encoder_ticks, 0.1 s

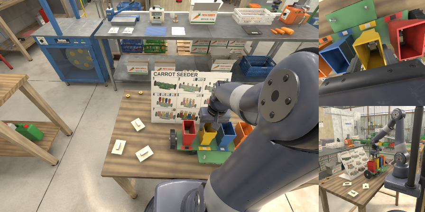R joints 9 14 112 0 54 -9, 368 -50 162, -1 0 -100, 0 100 0, 51. Torso joints 534. Base. Camera 18 156 716, 65 2 -76, 4 -100 0
2152,2209,3326,2044,2661,1944,51,534,0,0,2048

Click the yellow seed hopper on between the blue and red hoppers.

2154,2210,3333,2044,2653,1942,42,534,0,0,2048
